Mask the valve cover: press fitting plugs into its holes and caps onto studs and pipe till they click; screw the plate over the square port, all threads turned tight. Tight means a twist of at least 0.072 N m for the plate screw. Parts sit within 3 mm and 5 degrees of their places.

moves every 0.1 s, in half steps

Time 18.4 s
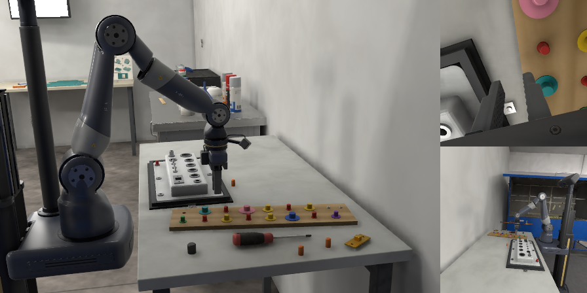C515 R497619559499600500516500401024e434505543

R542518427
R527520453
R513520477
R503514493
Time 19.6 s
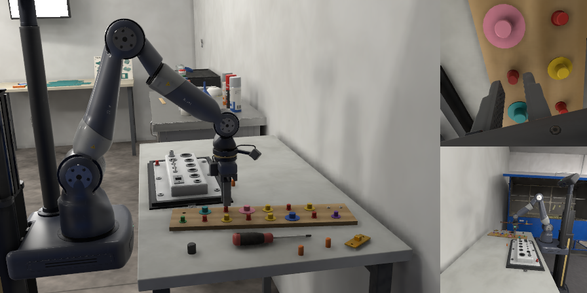C515 R502624550500600500516500401024e441508541

R497520501
R497524501502500501500
R498522499
R498514499
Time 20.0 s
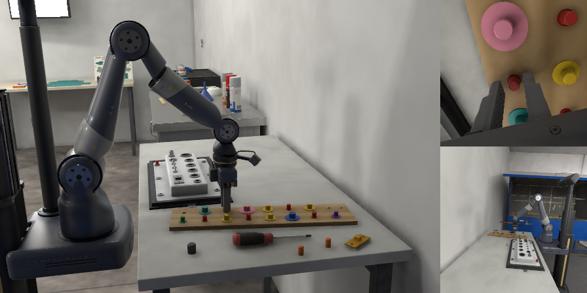C515 R502628550499600500516500401024e444509541

hold
hold
R501498498500500500476
hold
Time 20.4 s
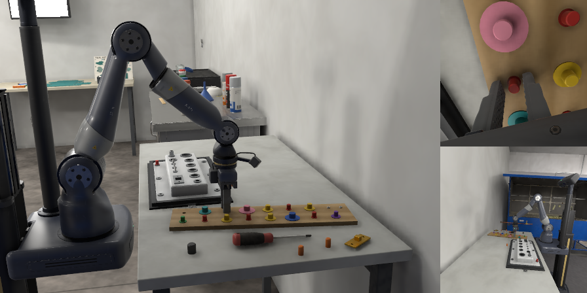C515 R502629550499600500516500401019e445509541

hold
hold
hold
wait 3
R498488499
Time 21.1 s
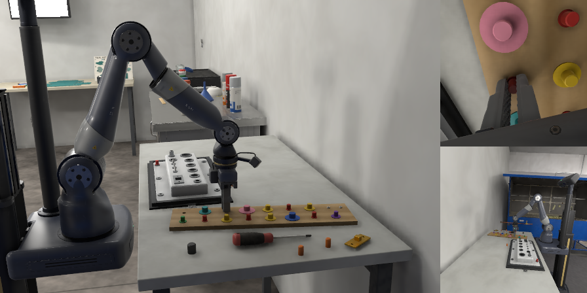C515 R502629550499600500516500401010e445509541

R496472503
R489454514
R475444530
R455454552
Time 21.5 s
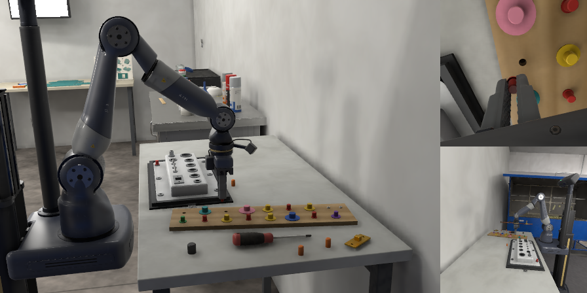C515 R499620554500600500516500401010e437506541

R441468572500500500500
R434478582
R432484582
R434488582
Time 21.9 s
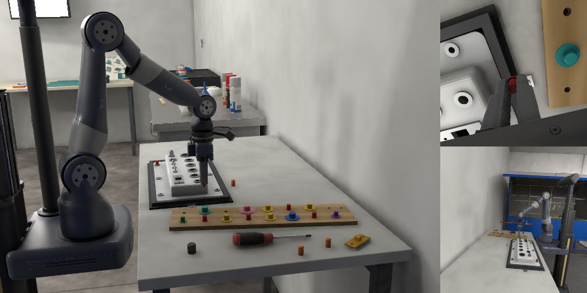C515 R484615572500600500516500401010e426503544

R435486580
R433486583
R433486583
R434486582
